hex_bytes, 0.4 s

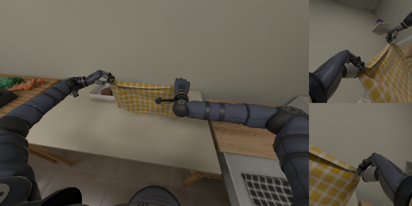R 134 366 499, 13 66 74, 11 -75 65, 0, tips 13 52 120, 21 56 125, 4 58 126, -13 51 122, -27 53 110. L -266 367 553, 72 60 34, -55 80 -25, 0, tips 14 -58 117, 26 -47 122, 2 -61 127, -13 -50 122, -28 -52 109. Base. Head 8 45. Camera 1479, 0 71 71, 100 0 0

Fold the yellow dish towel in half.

80355476F85F8017EFFFF8008008008008008008008008008008008008008008009D5A107F57608047F5FFF800800800800800800800800800800800800800800800800800800800800
